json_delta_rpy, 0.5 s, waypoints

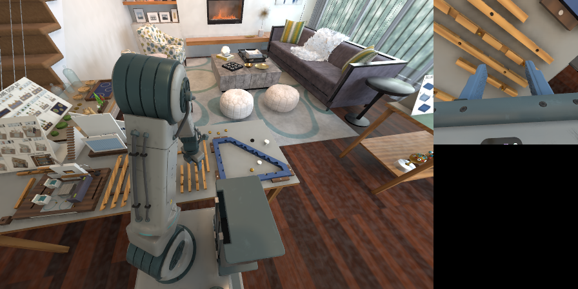R -24 -357 106, 0 0 -100, -70 72 0, 55. Base. Head -97 49. Camera -86 72 741, -8 -66 -75, -99 12 0

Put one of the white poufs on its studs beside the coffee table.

{"arm": {"position": {"x": -193.3, "y": -18.2, "z": -5.8}, "rotation": {"roll": 0.0, "pitch": 0.0, "yaw": -29.8}}, "head": {"pan": 0.1, "tilt": 0.0}}
